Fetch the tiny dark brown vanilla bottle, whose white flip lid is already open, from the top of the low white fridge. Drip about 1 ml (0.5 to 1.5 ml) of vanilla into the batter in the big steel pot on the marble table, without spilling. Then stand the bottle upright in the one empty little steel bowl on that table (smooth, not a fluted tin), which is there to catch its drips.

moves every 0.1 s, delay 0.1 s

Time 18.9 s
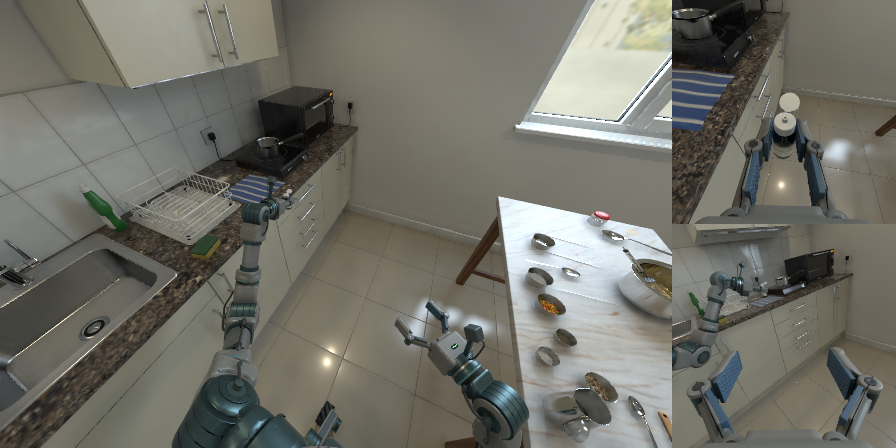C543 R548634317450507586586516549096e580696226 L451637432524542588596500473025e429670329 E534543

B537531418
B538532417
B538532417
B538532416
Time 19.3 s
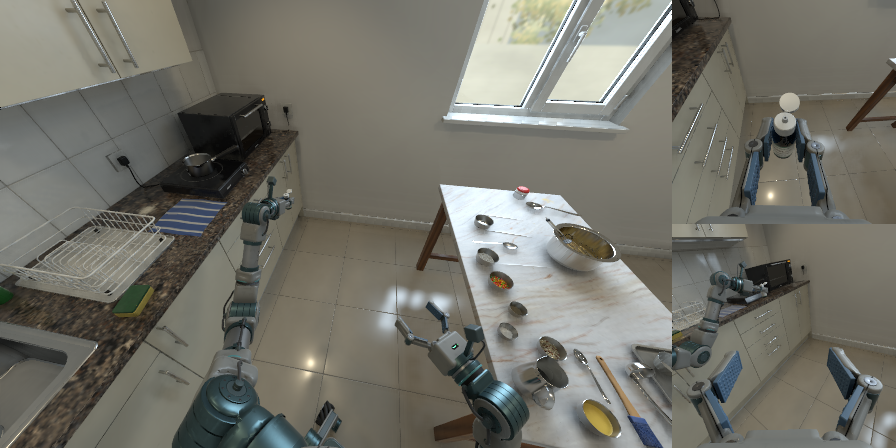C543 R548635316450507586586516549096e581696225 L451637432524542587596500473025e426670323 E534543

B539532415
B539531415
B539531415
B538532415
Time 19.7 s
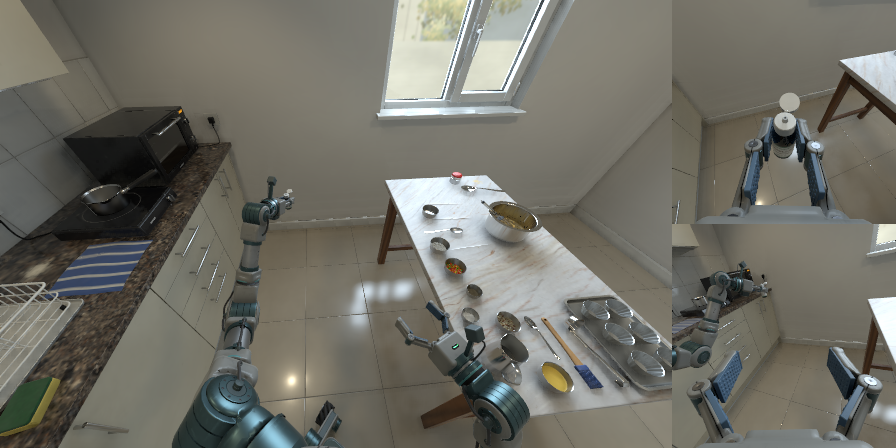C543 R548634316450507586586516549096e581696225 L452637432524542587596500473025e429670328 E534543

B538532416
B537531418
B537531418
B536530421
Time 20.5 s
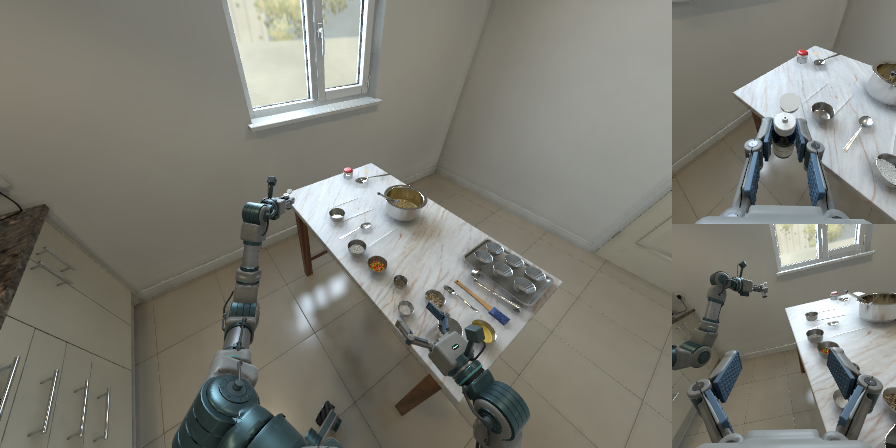C543 R548634316450507586586516549096e581696224 L452637432524542588596500473025e427670323 E534543

B530526434
B528525436
B527523439
B525521444
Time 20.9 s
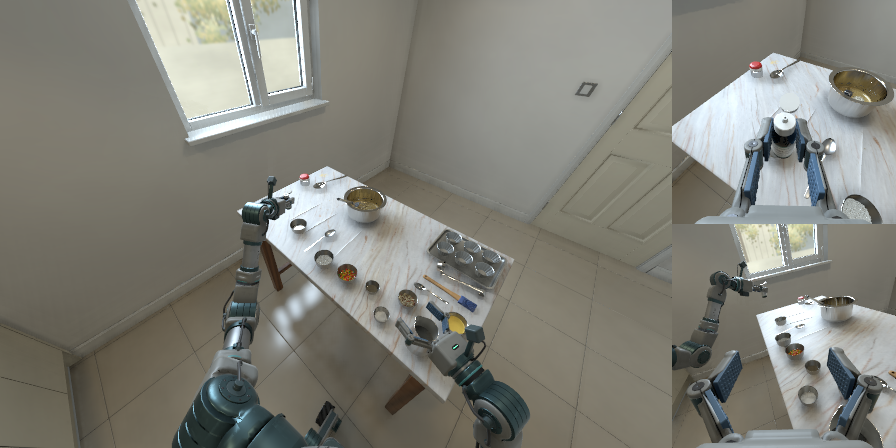C543 R548635316450507586586516549096e580696225 L451637432524542588596500473025e429670328 E534543

B523520448
B521519452
B519517457
B517515462
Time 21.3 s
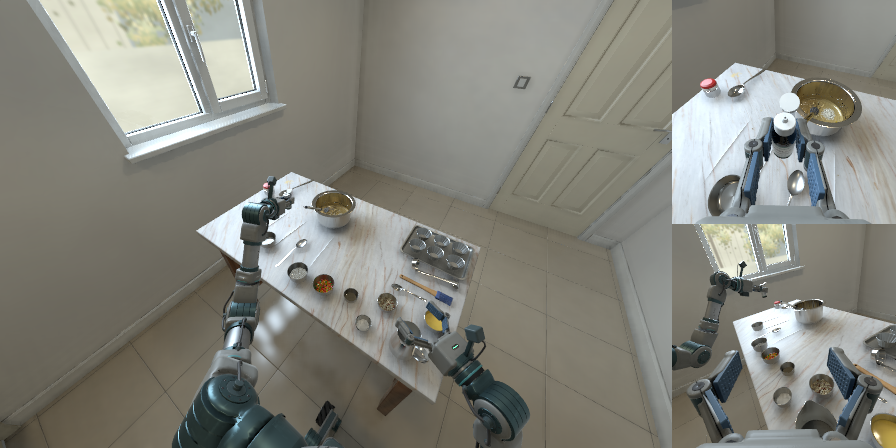C543 R548635316450507586586516549096e581696225 L451637432524542588596500473025e427670325 E534543

B515514466
B513512470
B510510475
B508508480
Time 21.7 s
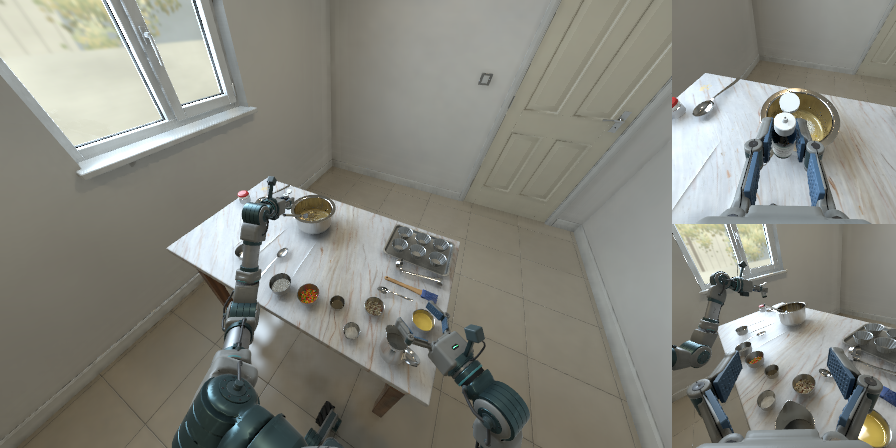C543 R548635316450507586586516549096e581696224 L451637432524542588596500473025e428670326 E534543

B506506486
B504504491
hold
hold
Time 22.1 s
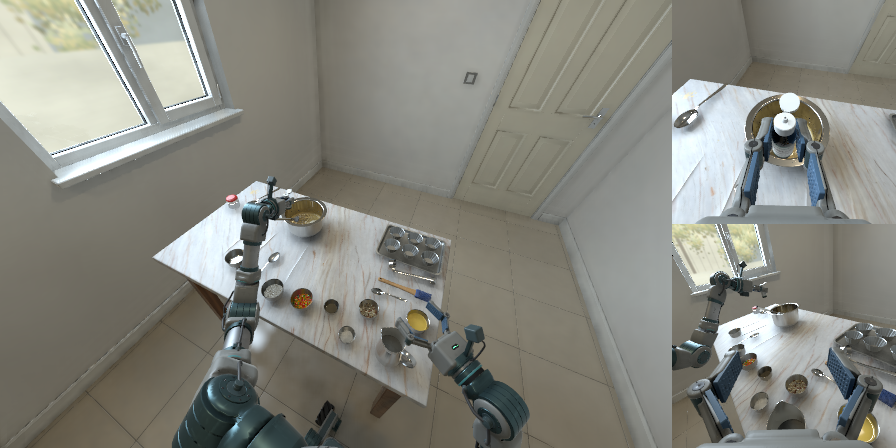C543 R548635316450507586586516549096e580696225 L451637432524542588596500473025e429670328 E534543

hold
hold
hold
hold
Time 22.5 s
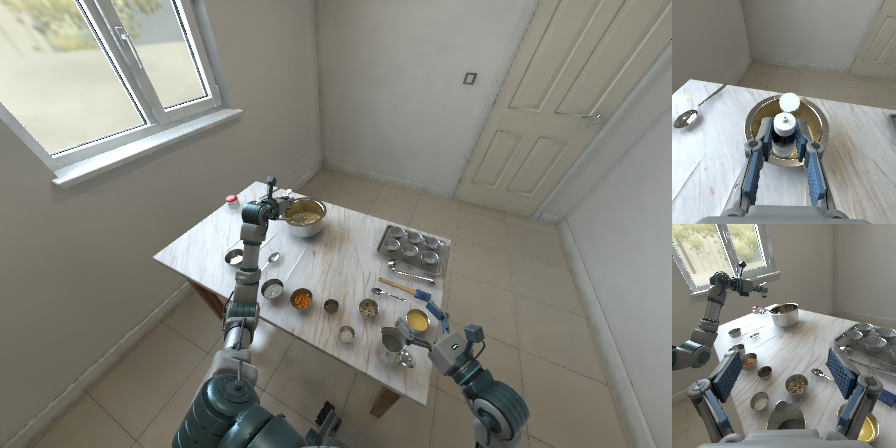C543 R548635316450507586586516549096e580696225 L451637432524542588596500473025e429670328 E534543

hold
L502499506501500500500
L505500517502501499500
L508502529504501499500
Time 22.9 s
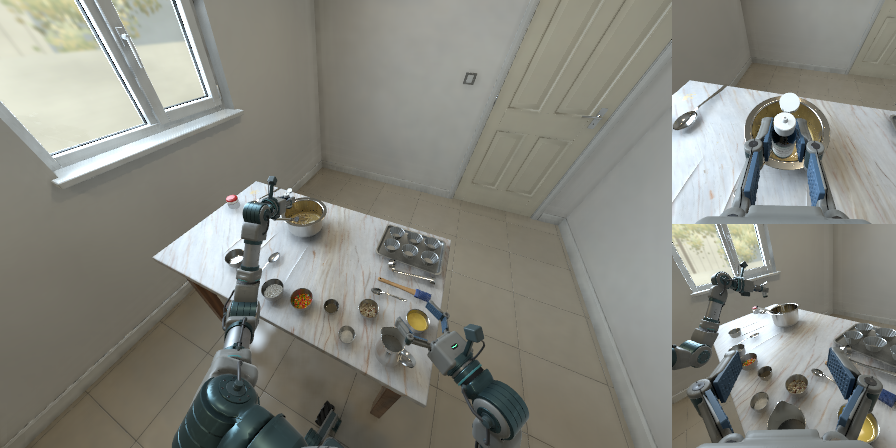C543 R548634317450507586586516549096e580696225 L452638435525541588596500473025e429670329 E534543

L510504539506501498500
L511505545507501498500
L512504547507501498500e524478519
L512503546507501498500e526473520
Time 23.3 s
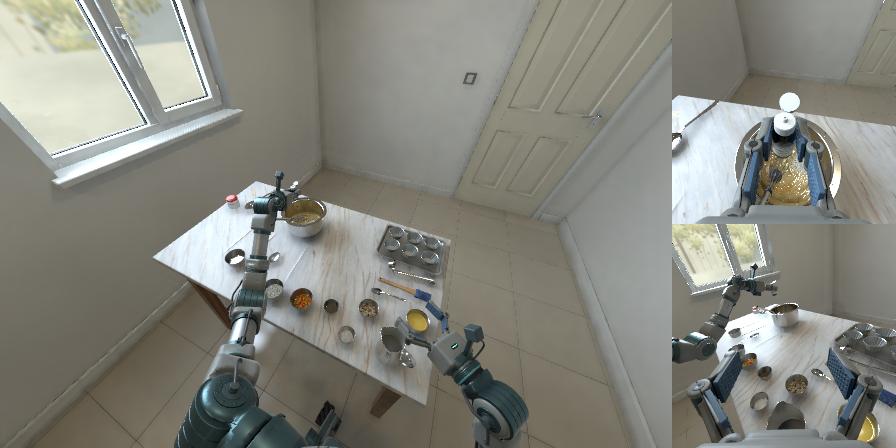C543 R548635317450507586586516549096e580696225 L456640453528534590596500471025e434664334 E534543

L512503542507501498500e523467519
L509502531505500499500e518469515
L505500519503500499500
L503499508502500500500
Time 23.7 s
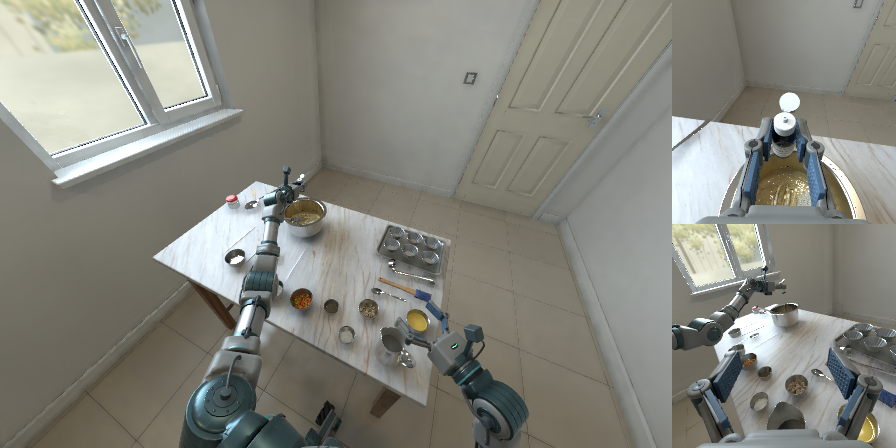C543 R548635316450507586586516549096e580696225 L460643470530526592595500469025e444651342 E534543

hold
hold
hold
L500498498
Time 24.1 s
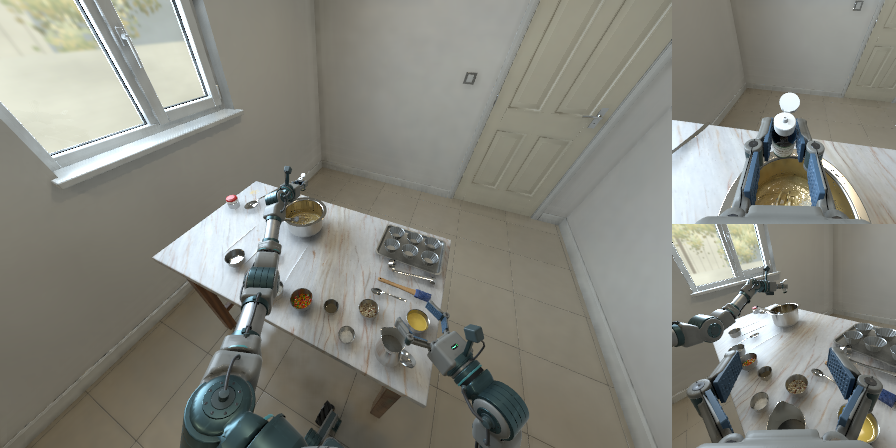C543 R548634316450507586586516549096e580696225 L460643472530525592595500469025e445648343 E534543

hold
L500497498504503511500
L501496497511508532500
L500497497516512546500
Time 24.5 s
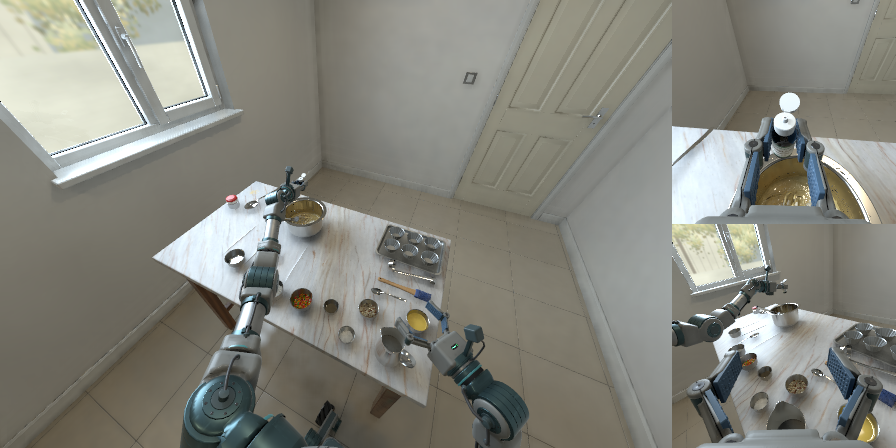C543 R548634316450507586586516549096e580696225 L460643472530525592593514466025e444647343 E534543

L500498497517514550500
L500498497516514549500e492493501
L500497497517513550500
L501497497517513551500
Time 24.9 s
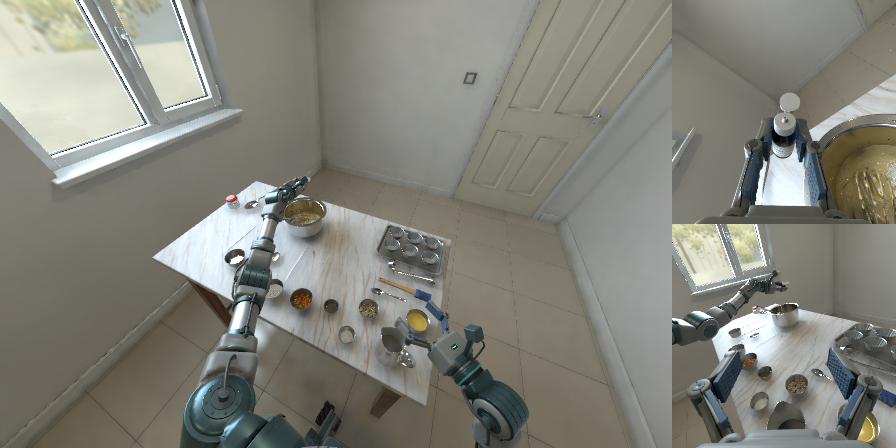C543 R548634316450507586586516549096e580696225 L460643472530525592548580463025e439646343 E534543

L500497497517514551500
L500497497517514550500
L501497497517513550500
L501497497517513550500e498493501
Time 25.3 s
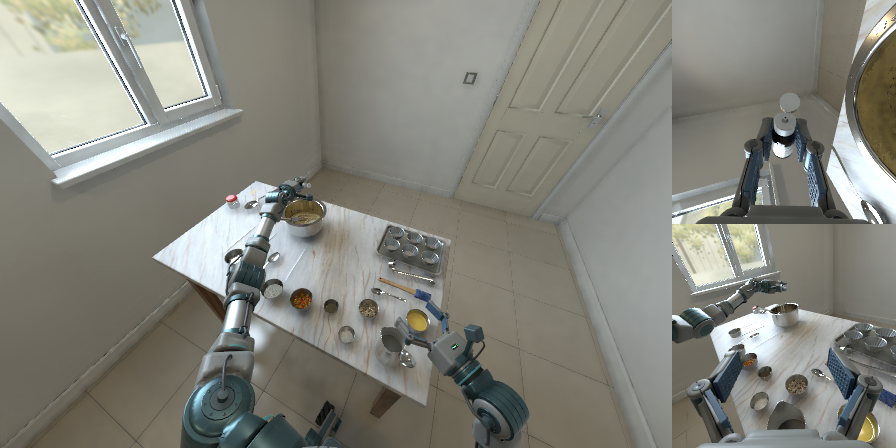C543 R548634316450507586586516549096e580696225 L460643472530524592470594485025e434643343 E534543

L501497497516513550500
L501497497513510538500
L500497497506505518500
hold
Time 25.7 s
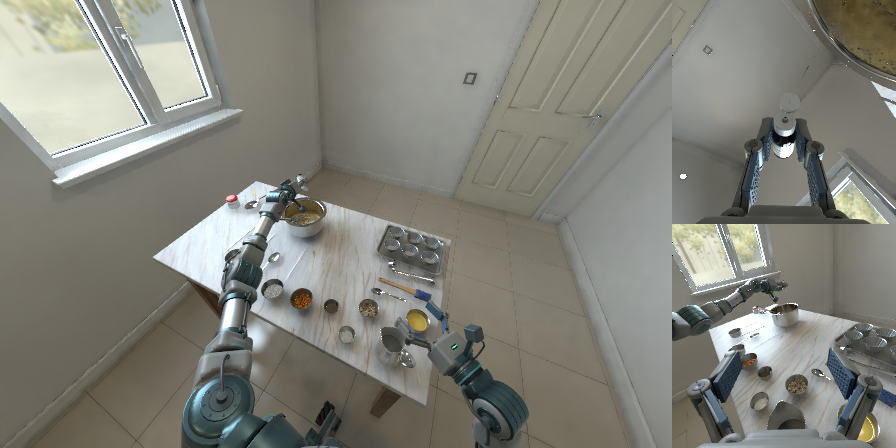C543 R548635316450507586586516549096e580696225 L460643472530524592420559511025e432640343 E534543

L501498496500500501500
L501498496496497489500
L500497497490492468500
L501497497485488454500
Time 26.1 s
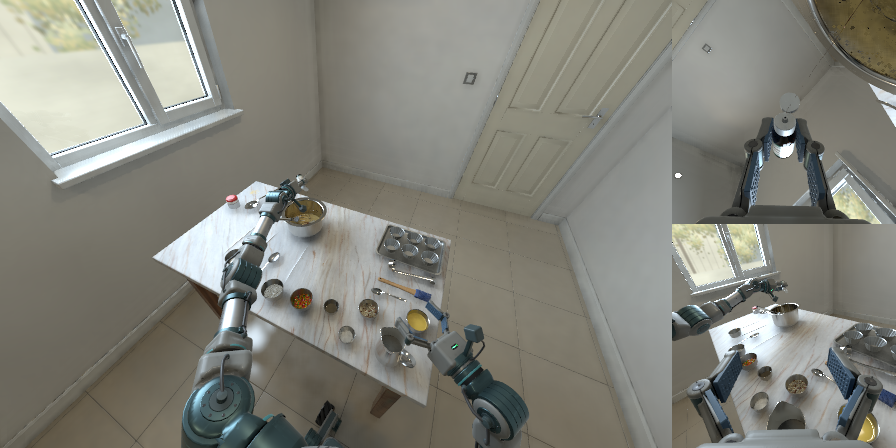C543 R548635316450507586586516549096e580696225 L460643472530525592427569505025e431640343 E534543

L501498497484487451500e513508501
L501498497483487450500
L500498498483486450500
L500497498484486451500
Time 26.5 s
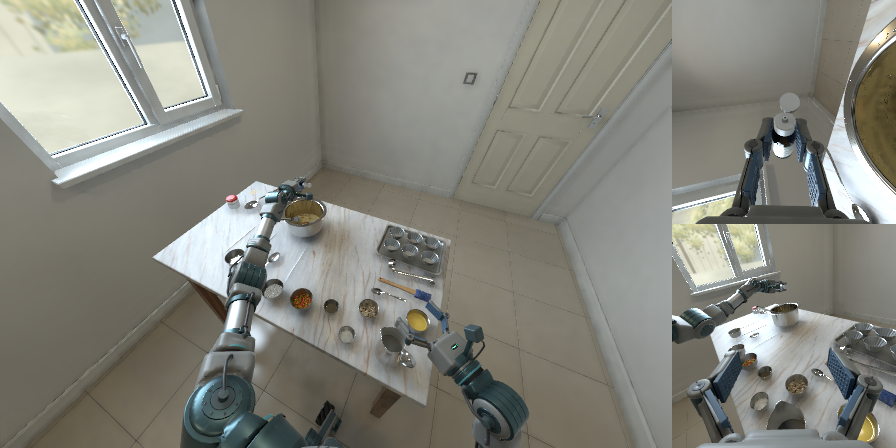C543 R548635316450507586586516549096e580696225 L460643472530525592496597475025e435643343 E534543

L501497497484487450500
L500497497484487450500
L500498497483486449500e516503502
L500498497483486451500
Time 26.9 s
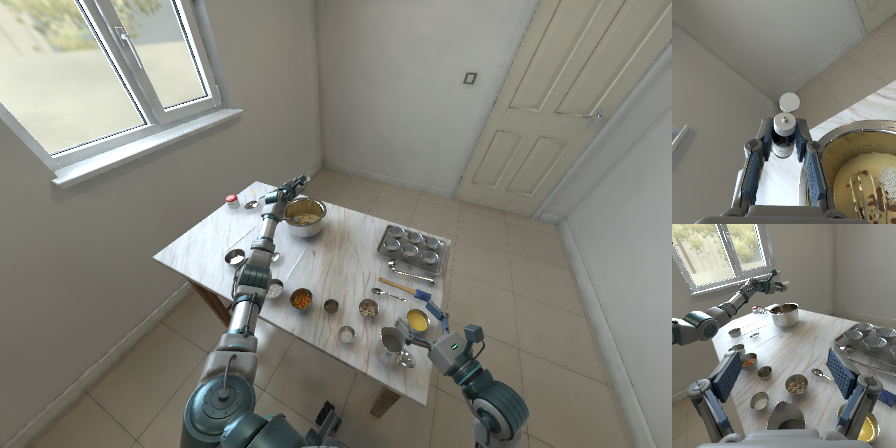C543 R548635316450507586586516549096e580696225 L460643472530524592561570461025e439646343 E534543

L501498498484487451500
L501498498488490462500
L501498497494495482500
L500497497
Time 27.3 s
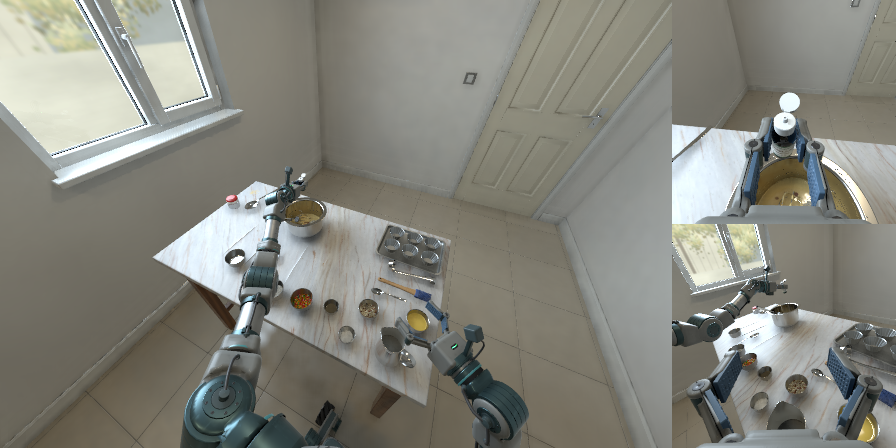C543 R548635316450507586586516549096e580697225 L460643472530525592595501468025e444647343 E534543

hold
L500497498500500500500
hold
hold
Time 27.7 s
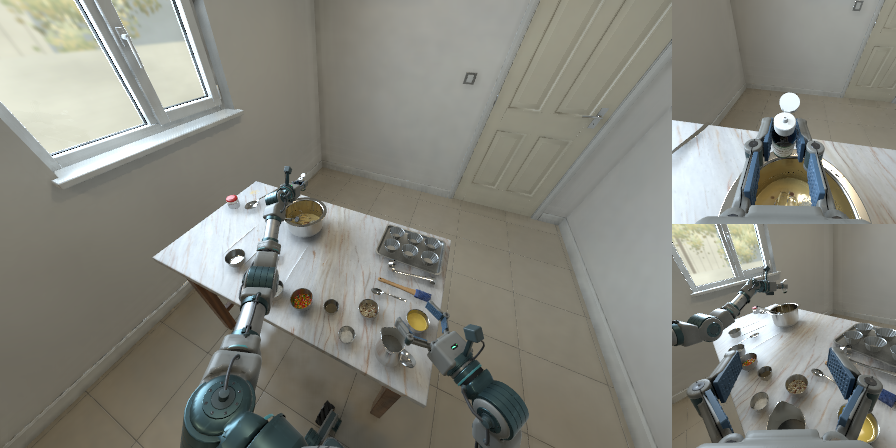C543 R548635317450507586586516549096e580697225 L460643472530525592595500469025e444647344 E534543

hold
hold
L500497496
hold
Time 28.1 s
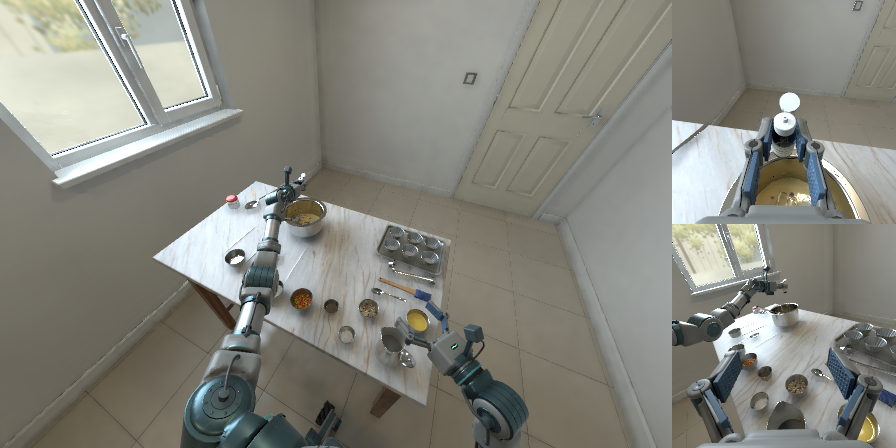C543 R548635317450507586586516549096e580697225 L460643472530525592595500469025e444647344 E534543

hold
L500497497
hold
hold
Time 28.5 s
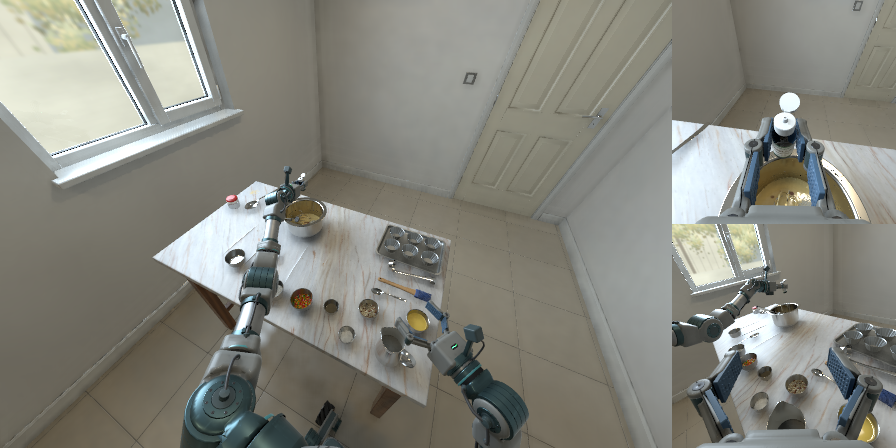C543 R548635317450507586586516549096e580697225 L460643472530525592595500469025e444648343 E534543

hold
hold
hold
hold
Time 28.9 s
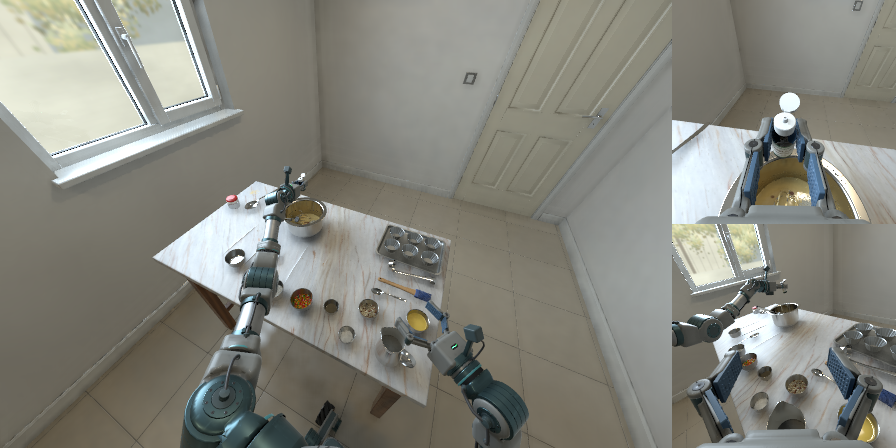C543 R548635317450507586586516549096e580697225 L460643472530525592595500469025e444648343 E534543

hold
hold
hold
hold
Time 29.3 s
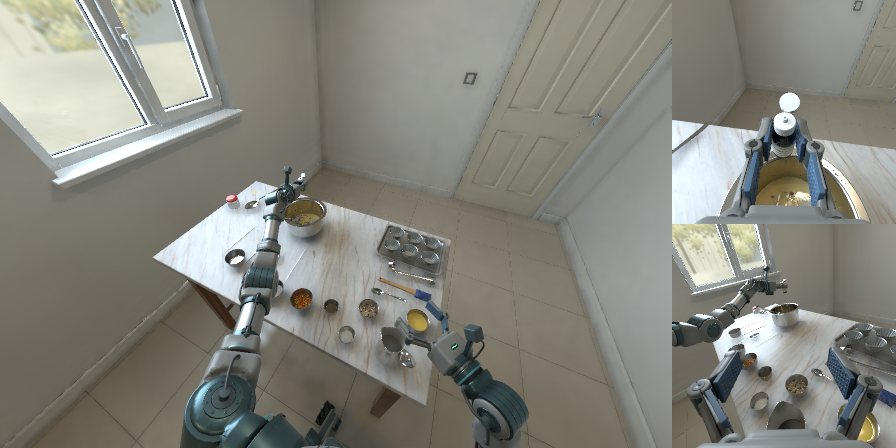C543 R548635317450507586586516549096e580697225 L460643472530525592595500469025e444648343 E534543

hold
hold
hold
hold
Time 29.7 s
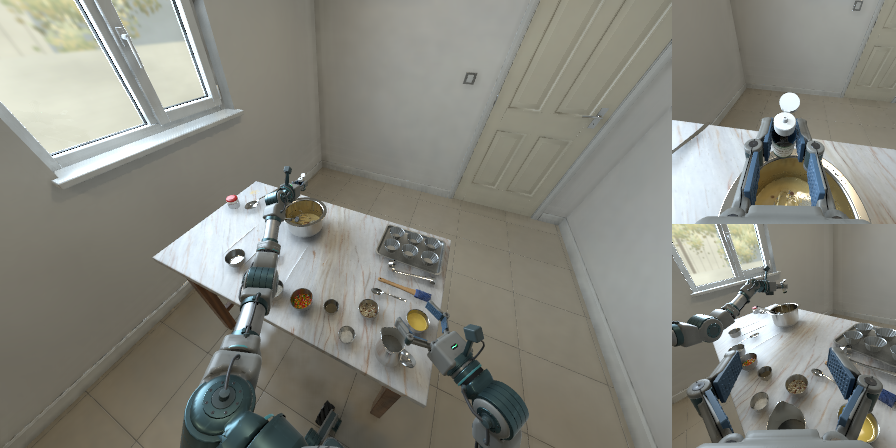C543 R548635317450507586586516549096e580697225 L460643472530525592595500469025e444648343 E534543

hold
hold
hold
hold
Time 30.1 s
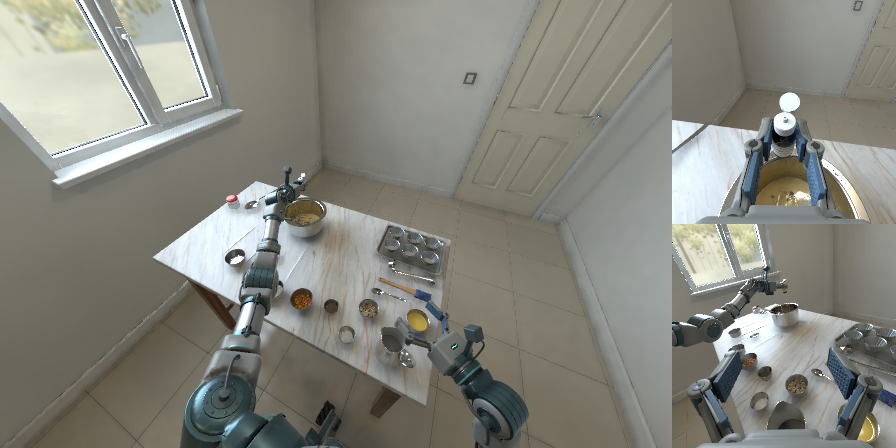C543 R548635317450507586586516549096e580697225 L460643472530525592595500469025e444648343 E534543

hold
hold
hold
hold
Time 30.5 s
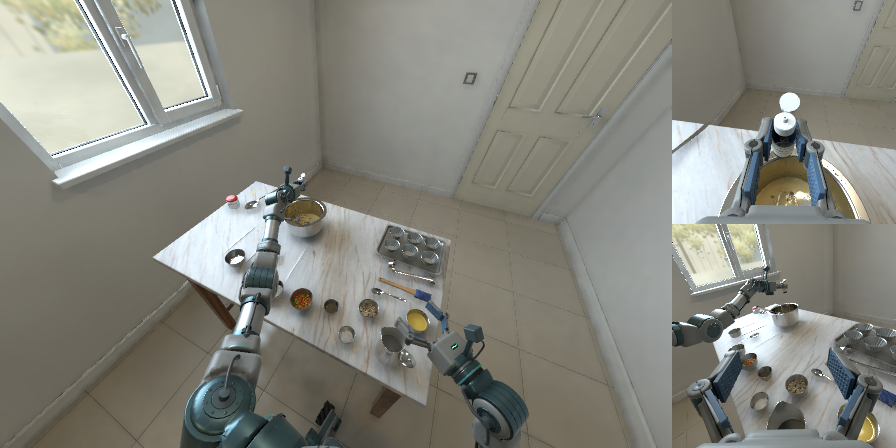C543 R548635317450507586586516549096e580697225 L460643472530525592595500469025e444648343 E534543

hold
hold
hold
hold
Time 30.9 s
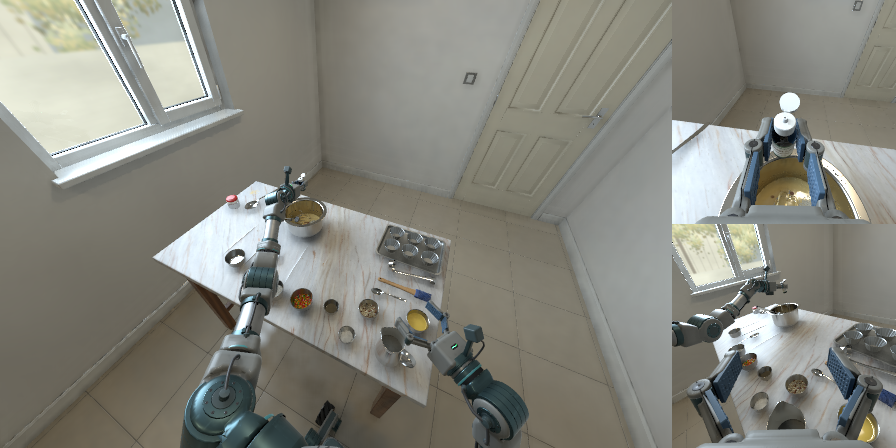C543 R548635317450507586586516549096e580697225 L460643472530525592595500469025e444648343 E534543

hold
hold
hold
hold
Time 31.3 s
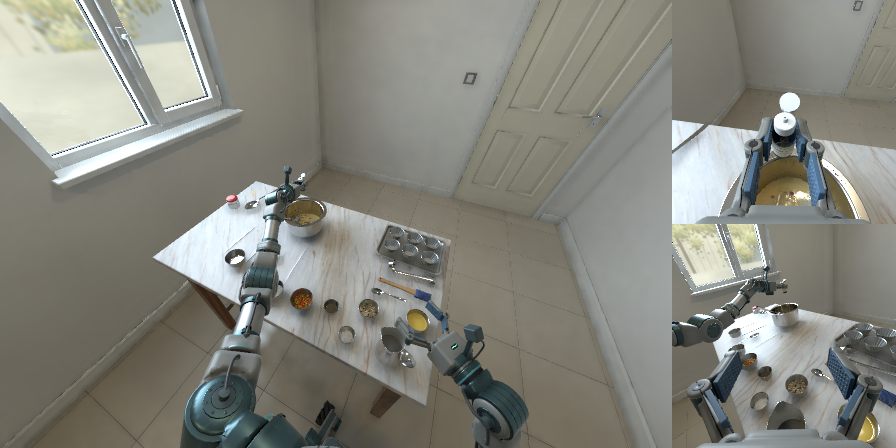C543 R548635317450507586586516549096e580697225 L460643472530525592595500469025e444648343 E534543

hold
hold
hold
hold
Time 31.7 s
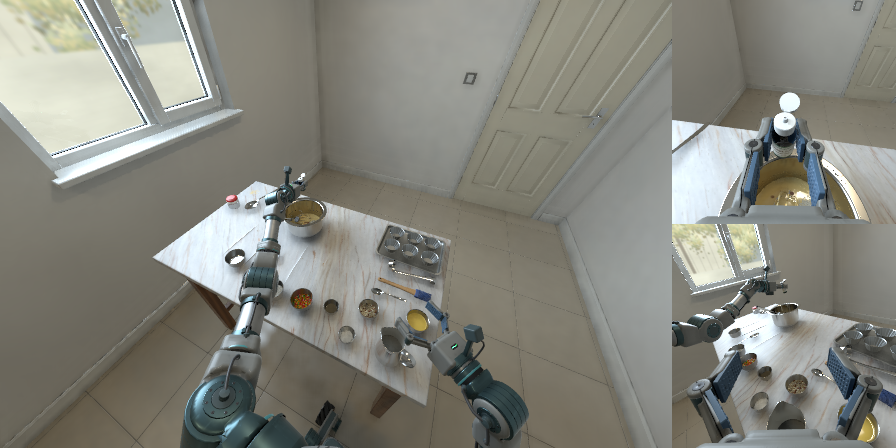C543 R548635317450507586586516549096e580697225 L460643472530525592595500469025e444648343 E534543

hold
hold
hold
hold
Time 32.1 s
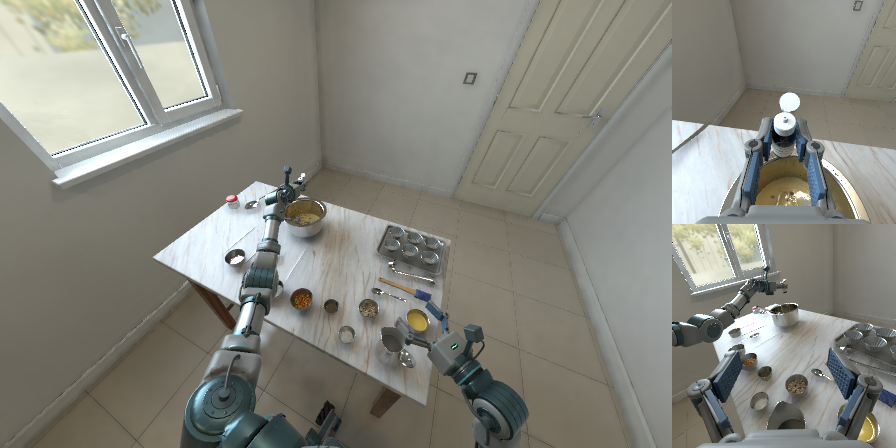C543 R548635317450507586586516549096e580697225 L460643472530525592595500469025e444648343 E534543

hold
hold
hold
hold
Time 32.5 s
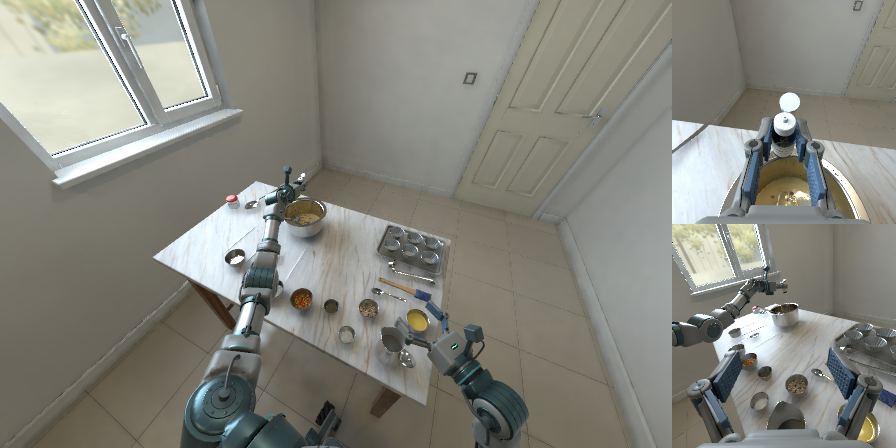C543 R548635317450507586586516549096e580697225 L460643472530525592595500469025e444648343 E534543

hold
hold
hold
hold
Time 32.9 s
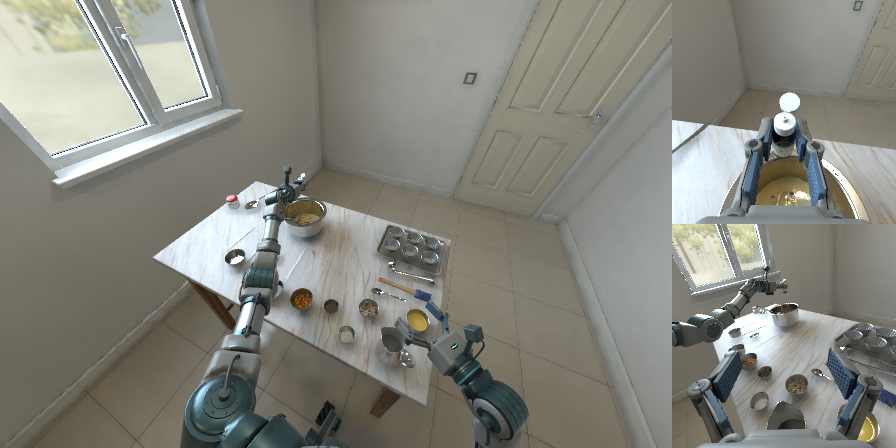C543 R548635317450507586586516549096e580697225 L460643472530525592595500469025e444648343 E534543

hold
hold
hold
hold
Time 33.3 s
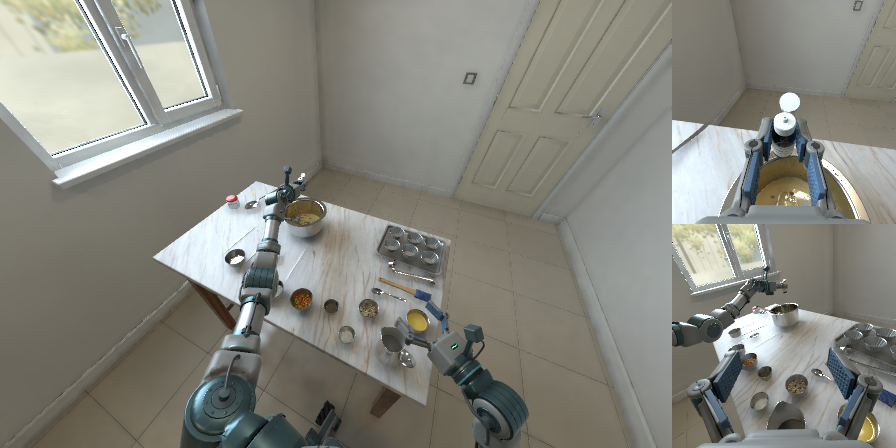C543 R548635317450507586586516549096e580697225 L460643472530525592595500469025e444648343 E534543

hold
hold
hold
hold
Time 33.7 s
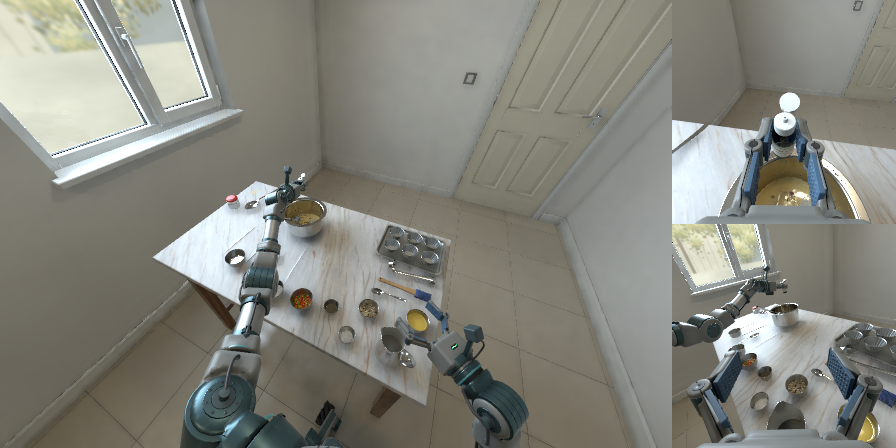C543 R548635317450507586586516549096e580697225 L460643472530525592595500469025e444648343 E534543

hold
hold
hold
hold
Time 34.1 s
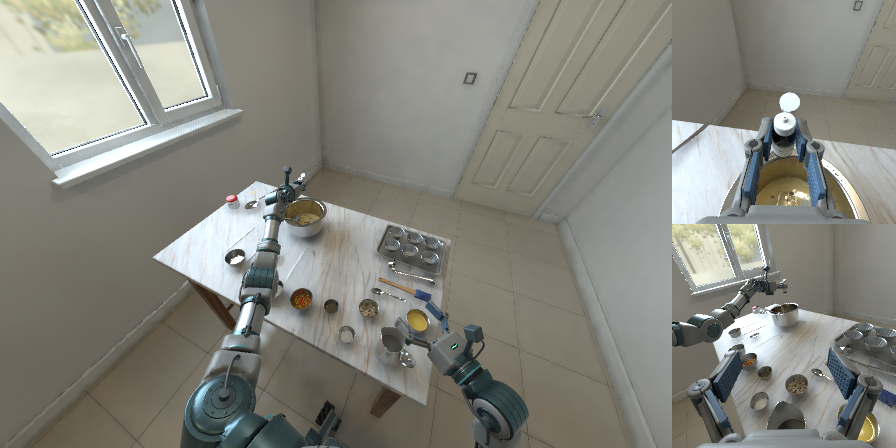C543 R548635317450507586586516549096e580697225 L460643472530525592595500469025e444648343 E534543

hold
hold
hold
hold
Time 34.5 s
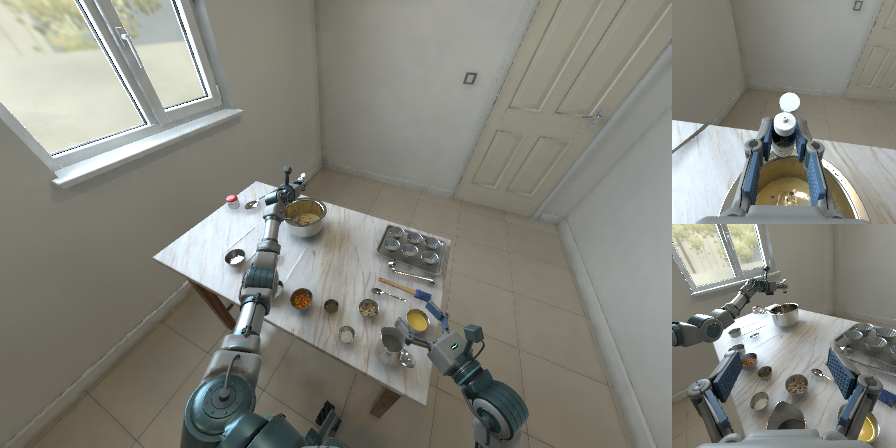C543 R548635317450507586586516549096e580697225 L460643472530525592595500469025e444648343 E534543

hold
hold
hold
hold
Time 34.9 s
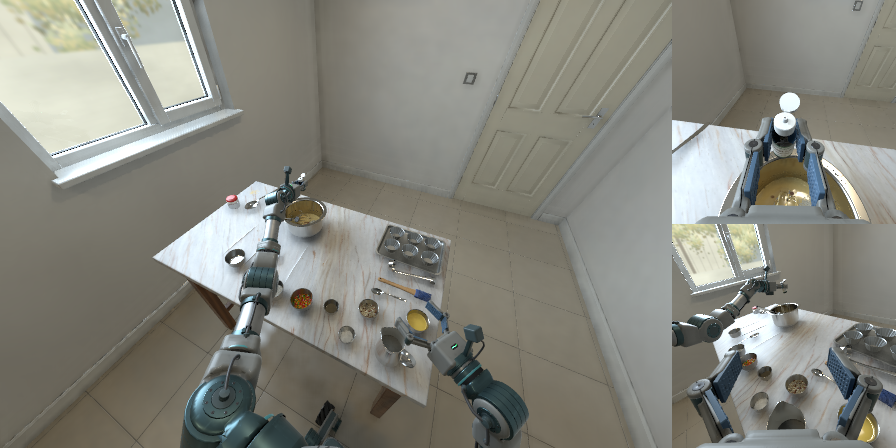C543 R548635317450507586586516549096e580697225 L460643472530525592595500469025e444648343 E534543

hold
hold
hold
hold
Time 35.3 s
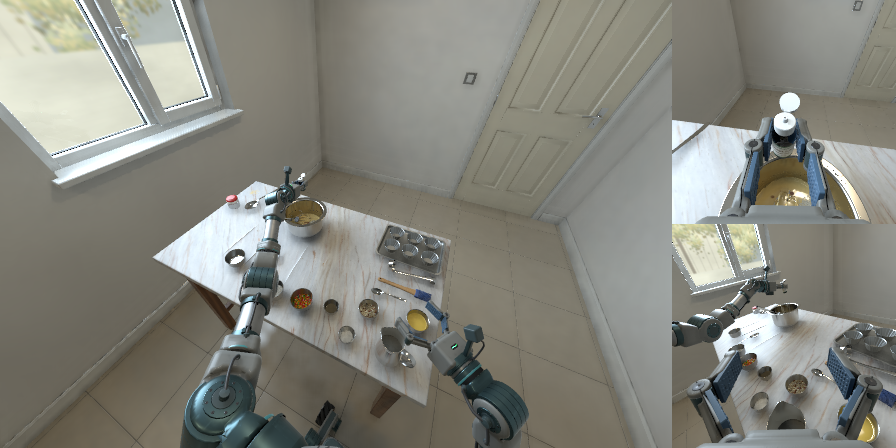C543 R548635317450507586586516549096e580697225 L460643472530525592595500469025e444648343 E534543

hold
hold
L494495491
L486492484499500500500e491513495
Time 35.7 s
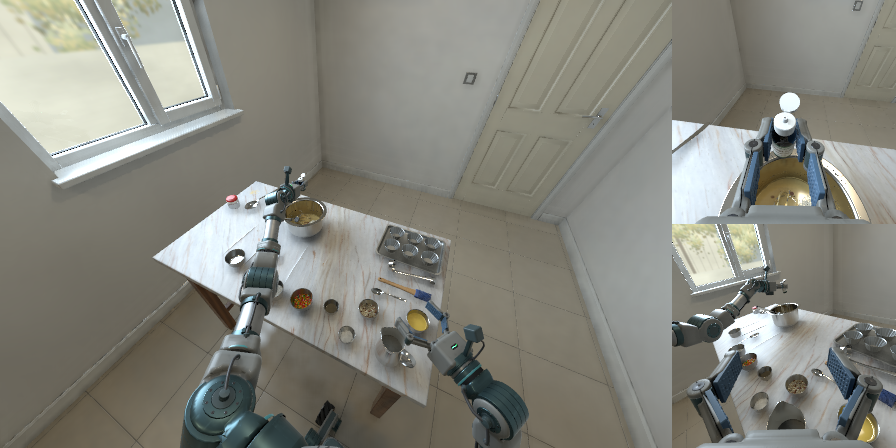C543 R548635317450507586586516549096e580697225 L460643472530525592595500469025e444648343 E534543

L477487475499500500500e483518491
L469485468498500501500e475519488
L464484464498500501500
L463486462497500501500
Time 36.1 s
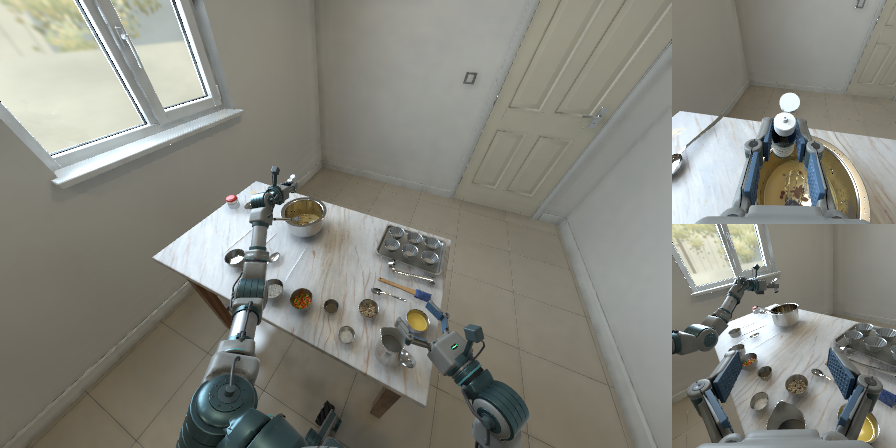C543 R547634316450507586586516549096e580696225 L448638460529527592595500470025e436656338 E534543

L462488461497500501500
L462492461497500501500e470511482
L462495461497500501500e474511481
L461498462497500501500e475510479
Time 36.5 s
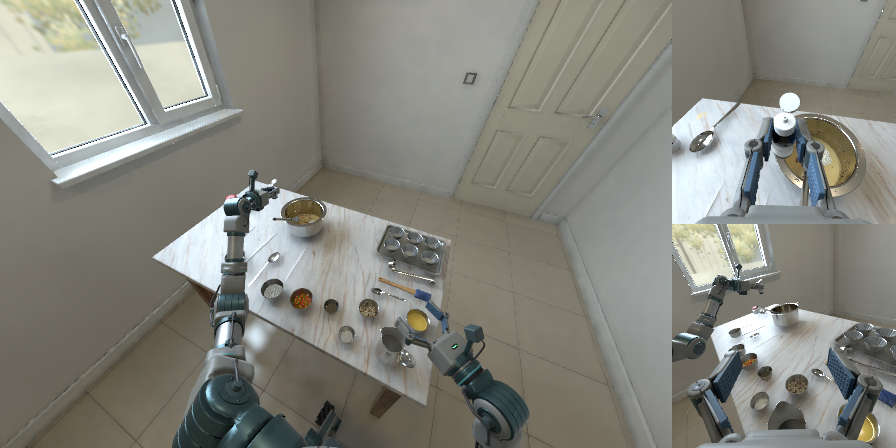C543 R548634316450507586586516549096e580696225 L434635446528531591596500471025e421663330 E534543

L461502462497499501500e476511478
L462506461496499501500e480512478
L464514463496500501500e485515477
L466521466497500501500e489518475
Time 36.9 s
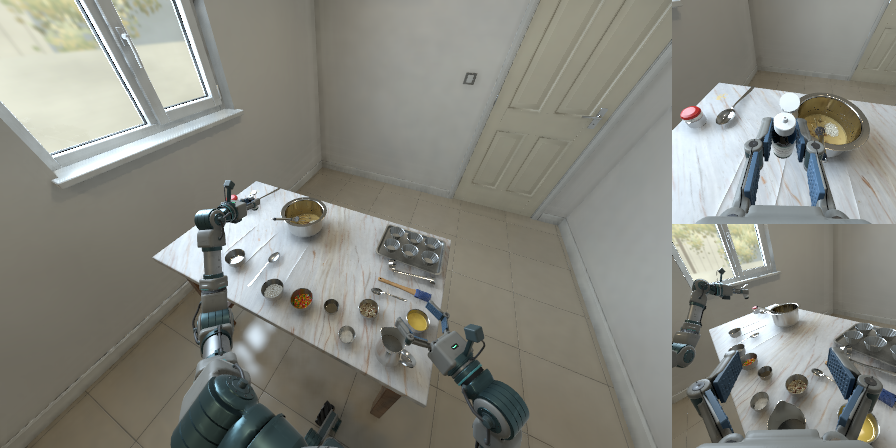C543 R548635317450507586586516549096e580696225 L415637427526536590596500472025e412669320 E534543

L469530470498500501500e494521474
L473536473498500501500e499522474
L475540475498499501500
L476541476497499501500
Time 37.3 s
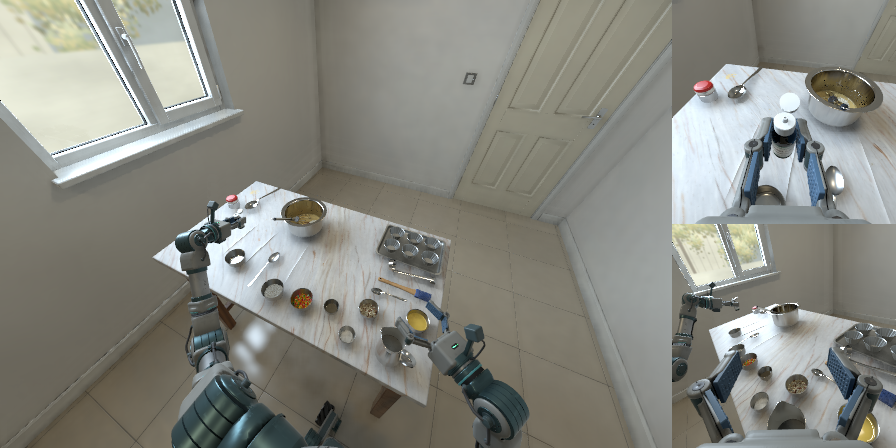C543 R548634317450507586586516549096e580696225 L402652415526539588596500472025e409678308 E534543

L477540476
L478537478498500500500
L483528483e503510485
L489518488499499501500e503507491
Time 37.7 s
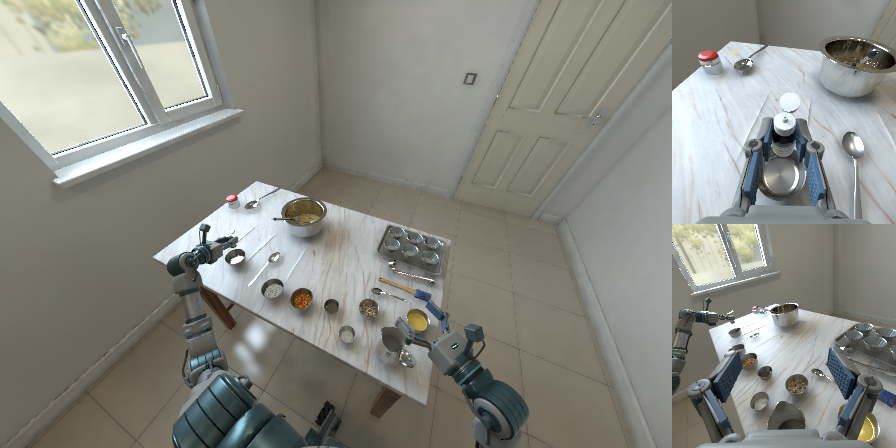C543 R548635317450507586586516549096e580696225 L393669405525542587596499472025e409686297 E534543

L495508493e501503496
hold
hold
hold
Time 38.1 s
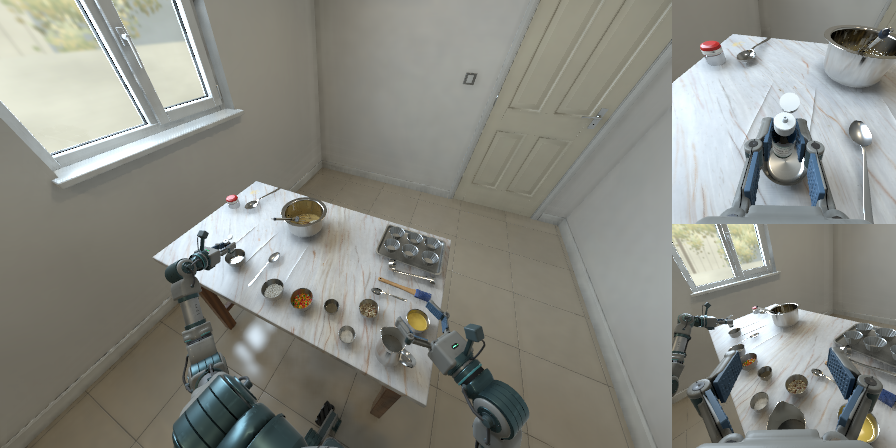C543 R548634317450507586586516549096e580696226 L391673403524542587596500473025e410688294 E534543

hold
L500498499
L500498500
hold
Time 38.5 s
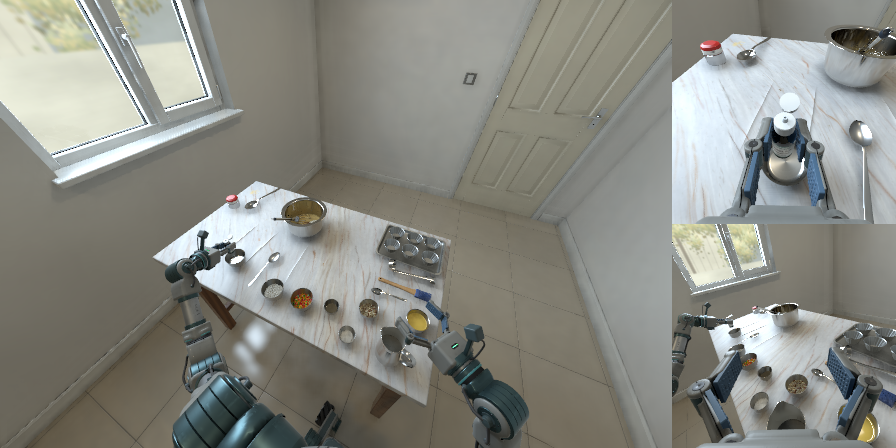C543 R548634317450507586586516549096e580696225 L390673403524542587596500473025e410688294 E534543

L501498500
hold
hold
L502504497
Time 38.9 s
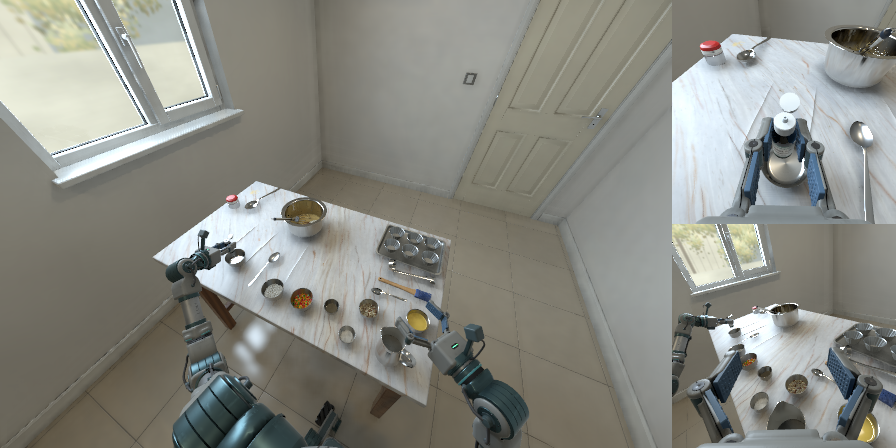C543 R548634317450507586586516549096e580696225 L391673404524542587596500473025e410688294 E534543

L503511496
L504518497
L504522497
L502520498
